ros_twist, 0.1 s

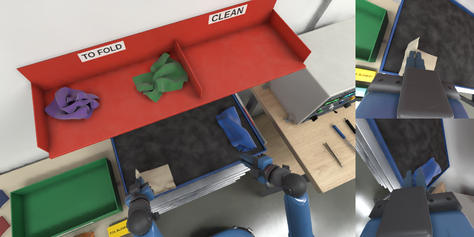R 521 -172 116, 72 23 -66, 70 -18 70, 13. L 595 261 104, 68 -8 -73, 9 -98 19, 6. Base. Camera 390 156 991, 42 -14 -90, -37 -93 -2

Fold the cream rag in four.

right_twist: {linear: {x: 0.000, y: 0.000, z: 0.000}, angular: {x: 0.00, y: 0.00, z: 0.00}}
right_gripper: {position: 0.013}
left_twist: {linear: {x: -0.006, y: -0.077, z: 0.005}, angular: {x: 0.54, y: 0.00, z: -0.01}}
left_gripper: {position: 0.003}
cmd_vel: {linear: {x: 0.000, y: 0.000}, angular: {z: 0.00}}
